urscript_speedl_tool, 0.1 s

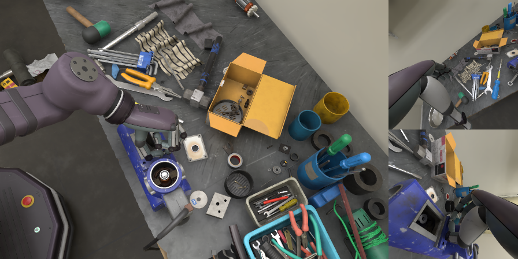R -21 585 199, 25 81 -53, 93 -4 37, 0, tips 17 31 121, 18 50 123, 6 36 67, -9 35 59, -23 35 52. L -286 357 488, 0 100 0, -87 0 -49, 114, tips 15 24 137, 21 -109 141, 4 -109 140, -13 -110 136, -28 -111 118. Camera 690, 6 91 41, 100 -7 0

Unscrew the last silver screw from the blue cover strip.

speedl(in_tool([0.004, 0.007, -0.003, -0.52, 0.01, -0.79]), a=5) # right
rq_move(255) # right
set_thumb([0.000, 0.000, 0.000]) # right
set_index([0.000, 0.000, 0.000]) # right
set_middle([0.000, 0.000, 0.000]) # right
set_ring([0.000, 0.000, 0.000]) # right
set_little([0.000, 0.000, 0.000]) # right
speedl(in_tool([-0.001, 0.000, 0.000, 0.00, 0.00, 0.00]), a=5) # left
rq_move(0) # left
set_thumb([0.000, 0.000, 0.000]) # left
set_index([0.000, 0.000, 0.000]) # left
set_middle([0.000, 0.000, 0.000]) # left
set_ring([0.000, 0.000, 0.000]) # left
set_little([0.000, 0.000, 0.000]) # left
